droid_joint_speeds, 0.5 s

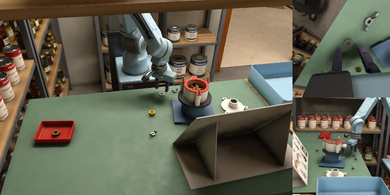R joints 35 25 55 125 -44 52 -116, 440 55 40, 0 -1 -100, 62 78 -1, 38. Torso joints 423. Base. Camera 1390 -173 721, -78 14 -61, 17 98 1

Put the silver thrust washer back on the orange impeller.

[-0.13, 0.10, -0.11, 0.02, -0.11, -0.11, 0.16, 1.00, 0.000, 0.000, 0.000, 0.000]
